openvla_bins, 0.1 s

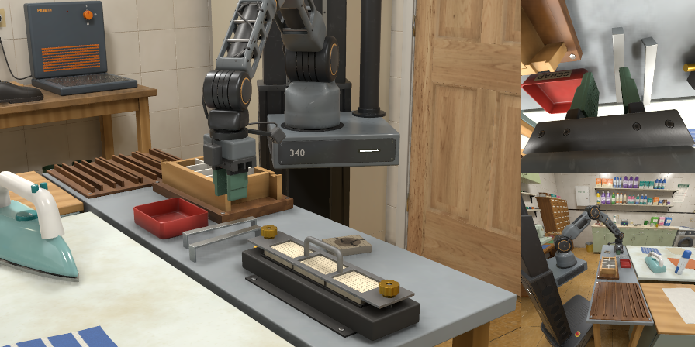R -56 31 1312, 2 96 27, 61 20 -76, 31. Base. Camera 460, -2 -96 -27

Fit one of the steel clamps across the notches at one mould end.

126 140 111 128 125 129 83 128 128 128
